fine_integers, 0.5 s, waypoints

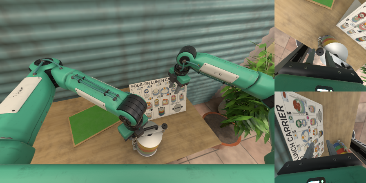R 547 -215 282, 0 0 -100, -93 -38 0, 43. L 300 14 250, 1 0 -100, 64 -77 0, 35. Base. Head 0 48. Camera 135 -1 720, 67 0 -74, 0 -100 0
54724,-21539,28203,-26092,17493,18,4346,29955,1385,25015,29552,10655,150,3494,0,0,0,1,8363

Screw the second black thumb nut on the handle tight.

54716,-21565,28197,-26103,17500,10,4346,29949,1413,24732,29170,11619,90,1394,12,24,-10,-8,8362
